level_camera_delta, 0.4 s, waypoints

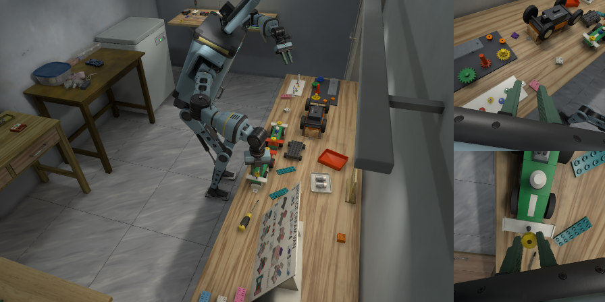R 95 1031 1063, 1 100 0, 100 -1 3, 24. L 363 908 1964, 30 72 -63, -91 1 -42, 27. Base. Camera 1127, -3 64 77, 100 4 0

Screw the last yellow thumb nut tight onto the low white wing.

R500504509500500500492 L500500500500500500500 B500500500
